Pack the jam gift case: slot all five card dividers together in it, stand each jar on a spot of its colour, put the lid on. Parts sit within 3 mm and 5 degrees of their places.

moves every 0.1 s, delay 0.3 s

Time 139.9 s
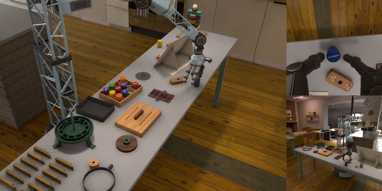C536 R601775691508599488439495421048t500463676i530625656m500534678r470624657e503637696

Rt500505500m500495500
R500500500t500505500m500495500
Rt500502499i500499501m500497499r500500501
Rt500504499i500495504m500493498r500498502
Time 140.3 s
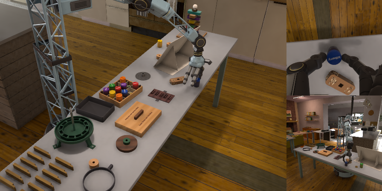C536 R601776691508599487439495421038t500468676i530625656m500529678r470624657e503638697

R500498500t500507498i500493506m500488496r500493506
R500490500i500493506r500493506
R500479500t500508498i500492506m500488497r500492506
R499462499i500492506r500492506
R495450499500502500500i500492506m500489497r500492506
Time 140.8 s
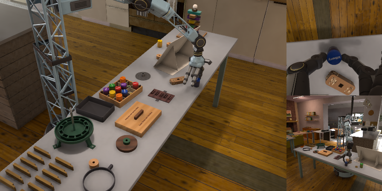C536 R601776691508599487439495421037t500468676i530621660m500528678r470622659e503638697

R484452498500504500500t500509498i500492505r500492505
R470462498501506501500i500492505r500492505e495440477
R458473497501507501500i500492505r500492505e490447469
R449481496500509501500i500492505r500492505
